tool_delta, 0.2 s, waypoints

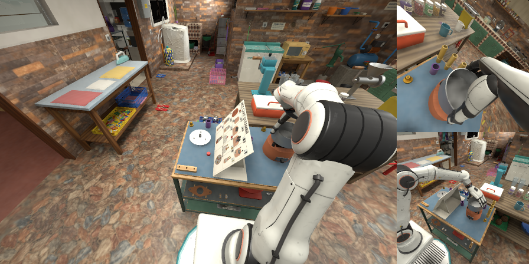R 513 536 546, 0 100 1, 100 -1 3, 136, tips 21 -14 175, 30 156 172, 6 154 177, -17 149 173, -40 147 146. Base. Camera 730, 0 71 71, 100 0 0

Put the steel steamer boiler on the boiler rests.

R500500505501498500495t498527504i498484505m501483502r502495501l500500499 B500500500
